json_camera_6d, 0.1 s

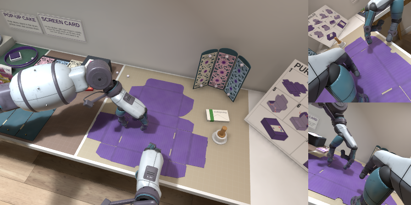R -18 199 728, -1 14 99, 30 -94 13, 35, tips 21 20 153, 22 96 154, 8 55 93. L -81 89 836, -3 63 78, -97 -22 14, 35, tips 21 -20 153, 21 -96 154, 8 -54 93. Base. Camera 745, 3 -63 -77
{"right": {"position": [-0.018, 0.199, 0.728], "rotation": [-0.953, -0.302, 0.031, 0.304, -0.943, 0.133], "gripper": 0.035, "thumb": [0.021, 0.020, 0.153], "index": [0.022, 0.096, 0.154], "middle": [0.008, 0.055, 0.093]}, "left": {"position": [-0.081, 0.089, 0.836], "rotation": [-0.258, 0.744, -0.616, -0.966, -0.219, 0.140], "gripper": 0.035, "thumb": [0.021, -0.020, 0.153], "index": [0.021, -0.096, 0.154], "middle": [0.008, -0.054, 0.093]}, "base": [0.000, 0.000, 0.000]}

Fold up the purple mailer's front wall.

{"right": {"position": [-0.017, 0.210, 0.741], "rotation": [-0.953, -0.302, 0.030, 0.303, -0.944, 0.132], "gripper": 0.034, "thumb": [0.021, 0.020, 0.153], "index": [0.021, 0.096, 0.154], "middle": [0.008, 0.055, 0.093]}, "left": {"position": [-0.083, 0.099, 0.849], "rotation": [-0.258, 0.745, -0.615, -0.966, -0.219, 0.141], "gripper": 0.034, "thumb": [0.021, -0.020, 0.153], "index": [0.022, -0.096, 0.154], "middle": [0.008, -0.055, 0.093]}, "base": [0.000, 0.000, 0.000]}
